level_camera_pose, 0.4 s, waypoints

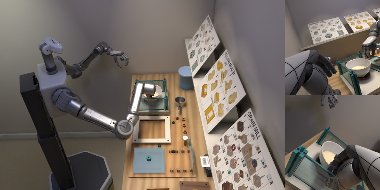R -26 1289 1543, 3 100 9, 2 -9 100, 14, tips 16 35 134, 26 65 135, 7 65 135, -11 44 69. L -231 1196 1880, 37 83 -42, -89 44 9, 40, tips 14 -23 134, 26 -79 135, 7 -79 135, -11 -43 71. Base. Camera 1432, -4 63 78, 100 6 0
R494822636503600509502491600014t500500500i500500500m500500500r500500500 L442799720537583458411544509040t500500500i500500500m500500500r500500500 B500500500

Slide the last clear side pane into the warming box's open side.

R494819636503600509503491600014i500501500m500502500r500500503 Lt500499500
